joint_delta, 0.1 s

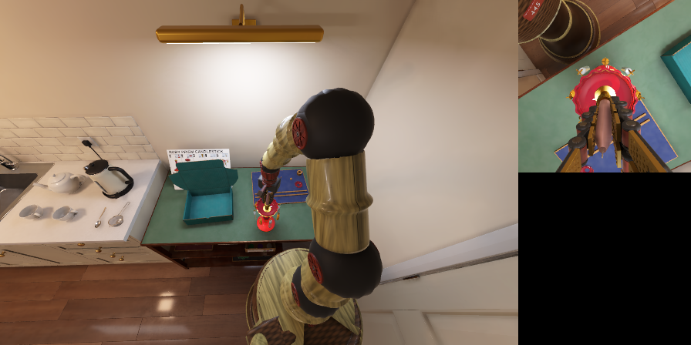R joints 7 6 25 120 0 30 42, 442 -51 303, -1 0 -100, 76 65 0, 16. Torso joints 414. Base. Camera 47 162 1080, 58 -24 -78, -38 -93 0

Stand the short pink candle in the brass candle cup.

R500501502500501496499484 B500500500
